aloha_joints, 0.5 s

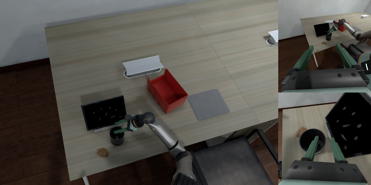R joints 2 40 26 103 -114 77 -33, 480 -425 87, 67 30 -67, 41 -91 1, 42. L joints 50 40 -15 131 -87 76 8, 373 63 348, 29 -87 -40, -92 -36 12, 80. Torso joints 266. Camera 176 49 1372, 20 -49 -85, -89 -46 6
[0.874, 0.704, -0.262, 2.293, -1.514, 1.334, 0.144, 1.00, 0.031, 0.696, 0.445, 1.791, -1.992, 1.352, -0.571, 0.52, 0.266]

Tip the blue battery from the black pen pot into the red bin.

[0.874, 0.703, -0.262, 2.293, -1.514, 1.334, 0.144, 1.00, 0.031, 0.696, 0.445, 1.791, -1.993, 1.350, -0.572, 0.00, 0.266]
